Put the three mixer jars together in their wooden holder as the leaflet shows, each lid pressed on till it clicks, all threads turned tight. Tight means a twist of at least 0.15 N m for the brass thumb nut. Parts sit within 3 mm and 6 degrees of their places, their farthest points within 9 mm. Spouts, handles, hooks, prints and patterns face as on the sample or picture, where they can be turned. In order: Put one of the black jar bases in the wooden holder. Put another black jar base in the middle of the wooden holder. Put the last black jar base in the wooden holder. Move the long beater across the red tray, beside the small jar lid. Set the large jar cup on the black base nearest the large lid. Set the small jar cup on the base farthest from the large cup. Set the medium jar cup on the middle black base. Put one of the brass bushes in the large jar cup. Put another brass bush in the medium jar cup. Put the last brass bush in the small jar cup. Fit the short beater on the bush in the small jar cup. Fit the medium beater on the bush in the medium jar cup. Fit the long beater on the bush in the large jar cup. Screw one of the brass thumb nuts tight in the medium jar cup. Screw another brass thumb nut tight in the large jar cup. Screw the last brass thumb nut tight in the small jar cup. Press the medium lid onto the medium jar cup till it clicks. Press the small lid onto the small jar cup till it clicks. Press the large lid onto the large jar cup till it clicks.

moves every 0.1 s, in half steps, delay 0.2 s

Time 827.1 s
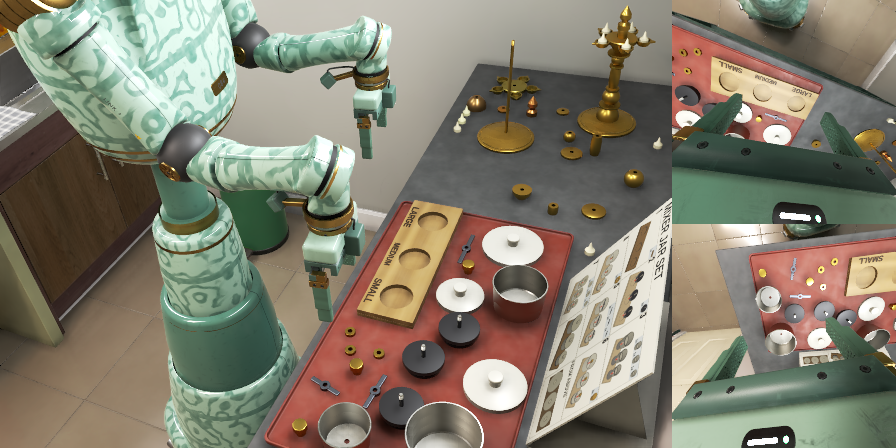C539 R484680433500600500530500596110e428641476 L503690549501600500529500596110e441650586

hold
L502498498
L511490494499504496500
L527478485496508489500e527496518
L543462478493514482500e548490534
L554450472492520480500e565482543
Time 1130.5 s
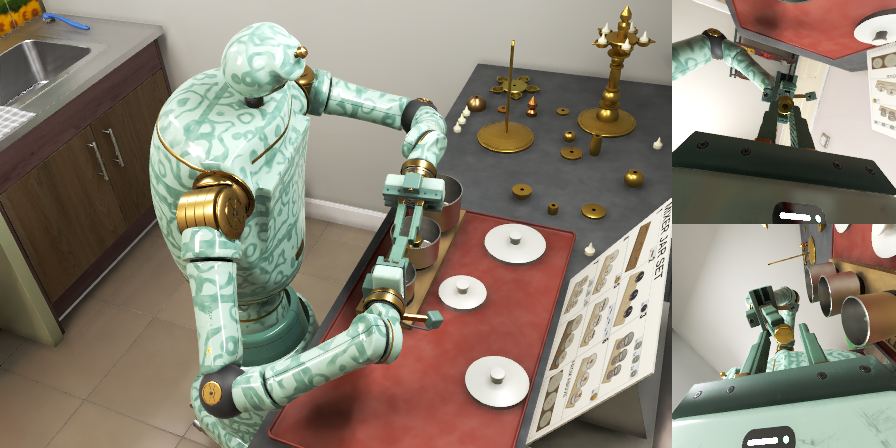C539 R512708486528500596500600500041e430738434 L512707489473533409596500472017e530714607

hold
hold
R500500500500500500460
hold
hold
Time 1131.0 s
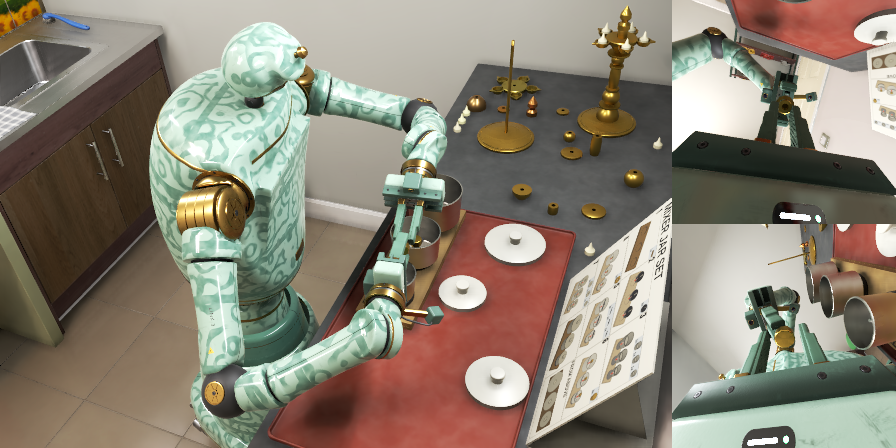C539 R512708488529500596500600500041e431738435 L512707489473533409596500472017e530714607

hold
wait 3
R498500502
R495498503
hold
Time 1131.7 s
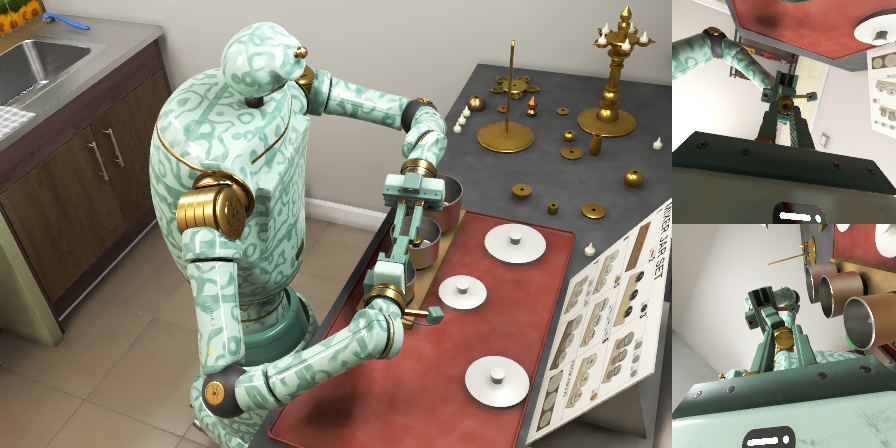C539 R512708488529500596500600500025e431738435 L512707489473533409596500472017e530714607

R496498501
hold
hold
L502500500500500498515
hold
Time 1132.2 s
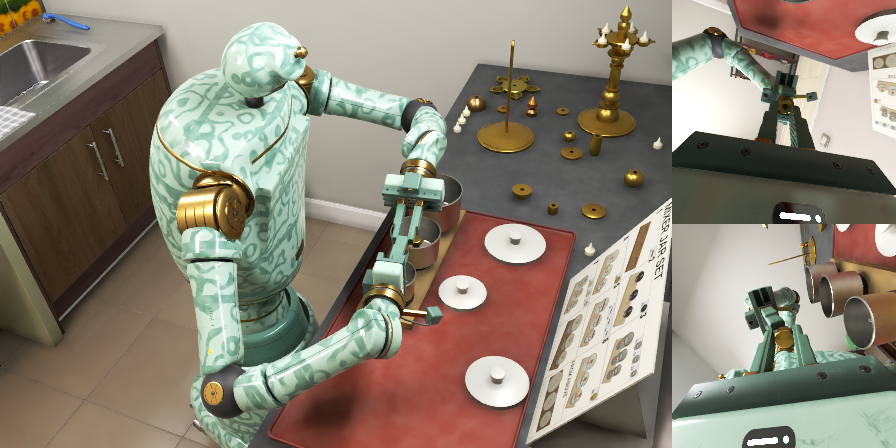C539 R512708488529500596500600500025e431738435 L511707489473532409596500471017e530714607

hold
hold
hold
L502494513
L507490528
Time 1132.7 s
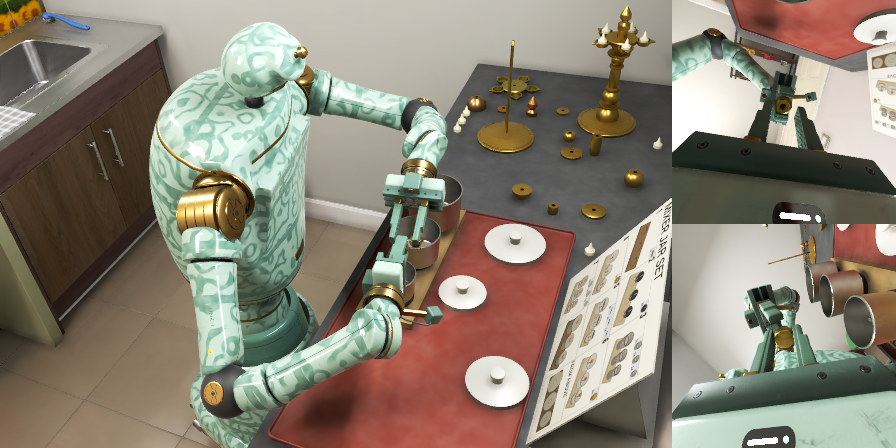C539 R512708488529500596500600500025e431738435 L512707489473533410596500471032e530714607

L511490537503504496500
L510494534507508493500
R499502506490500498500 L508496530510512490500
R498506512480500498500 L508500530512514490500
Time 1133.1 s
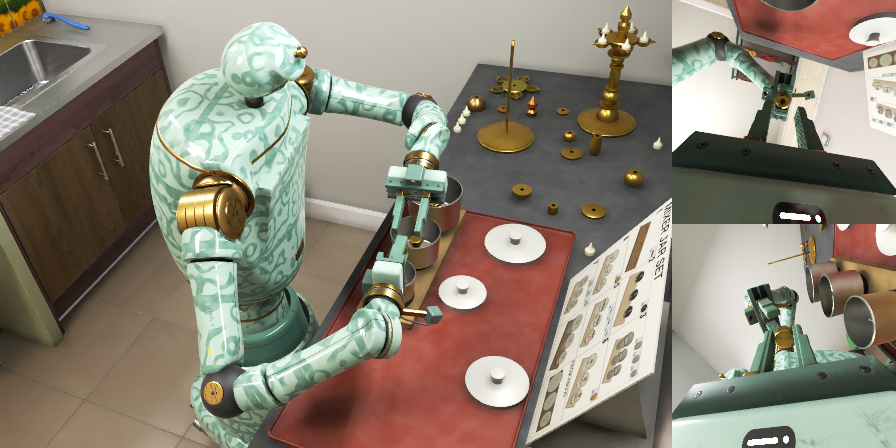C539 R512708488529500596500600500025e431738435 L514705495472535410595498470032e531713611

R497508516472500497500 L510500533512514490500
R497508516470498496500 L510502531512514490500
R497508514470498496500 L508502530512516490500
R497510514472498497500 L510504531512516490500
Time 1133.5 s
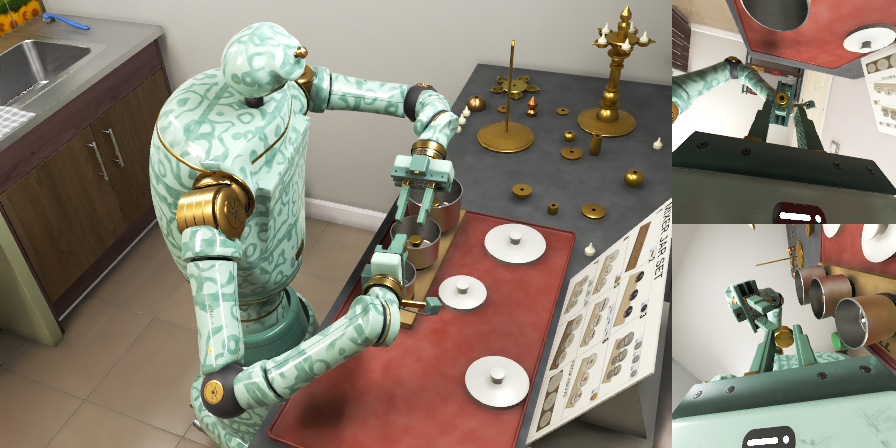C539 R512709490529514595502599485025e432736433 L516705501467544417592495461032e532708614

R495510513472498497500 L510506531510516490500
R495510513470496496500 L510506531510516490500
R496512511470496496500 L510506531510518492500
R498512512472496499500 L510508531510518492468
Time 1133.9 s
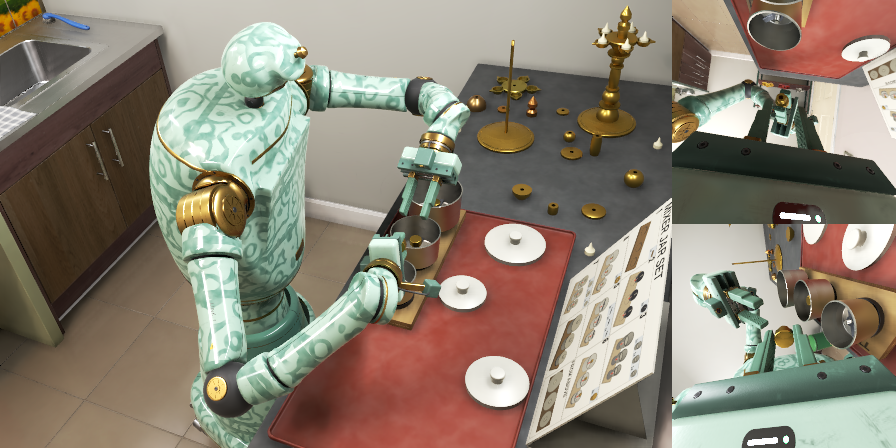C539 R511711493527532591505594465025e434730429 L518707507461553425586492450032e533704616

R498512512472494499500 L510510531509518494500
R496510511470494498500 L511510529509518494500
R496512511470494498500 L511512529509518494500
R496512509472492499500 L511512529509518494500
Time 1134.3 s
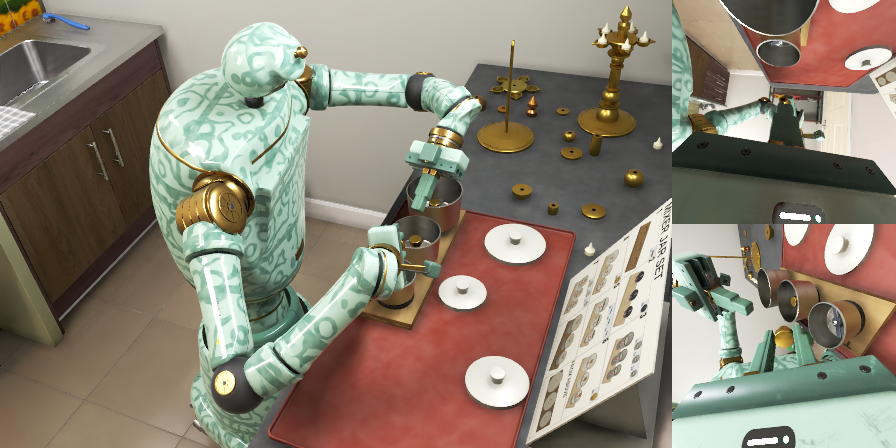C539 R511714496525550583508584447025e439725427 L520708514455560434578491439000e533702617

R496512509472492499500 L511514529509518494500
R496510509472492499500 L511514529509518496500
R496512509472492499500 L509516528509520496500
R496512509472492499500 L509518526509520496500
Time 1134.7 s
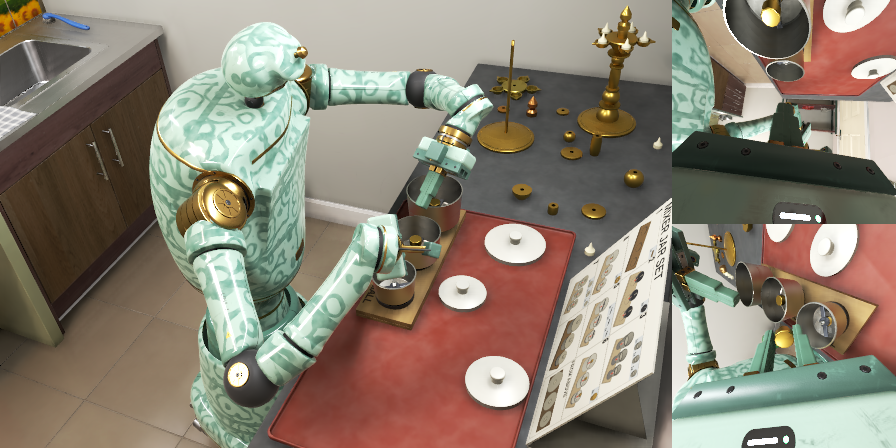C539 R510717498522566572512571431025e445720426 L523711519450566444569492428000e534699617

R497512507473490501500 L510520524507520497500
R495512507473490501500 L508520524507520497500
R497512507473490501500 L506522524506520499500
R497512507471490501500 L506522522506520499500
